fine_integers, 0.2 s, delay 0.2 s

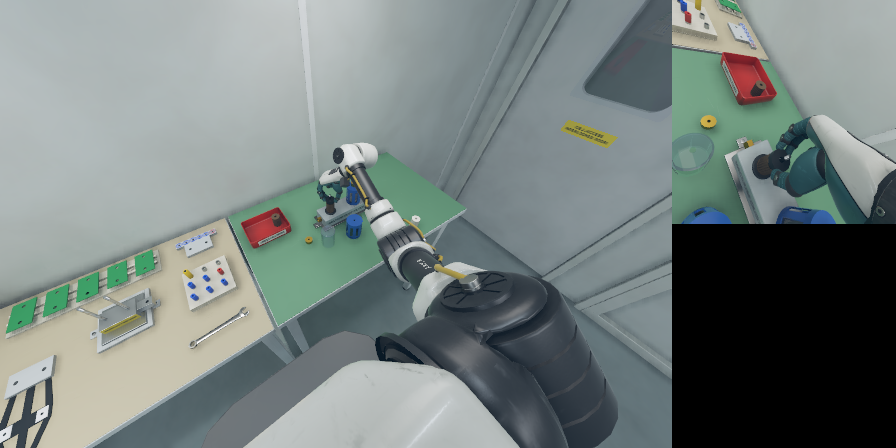R 570 -373 119, -1 -1 -100, 83 56 -1, 26, tips 14 27 124, 24 68 125, 6 67 125, -10 43 56, -22 42 51. Base. Head -34 50. Camera 55 -50 701, 53 -36 -77, -56 -83 0
57038,-37339,11899,-14758,-27729,166,2588,1422,2667,12420,2392,6764,12493,621,6746,12485,-1047,4277,5607,-2198,4163,5100,0,0,0,-5971,8736

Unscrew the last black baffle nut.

57122,-37285,11979,-7053,-30590,59,1132,1637,4476,11915,2283,5970,12291,626,5938,12178,-1069,4307,5589,-2134,4086,5124,-7,11,0,-5968,8736
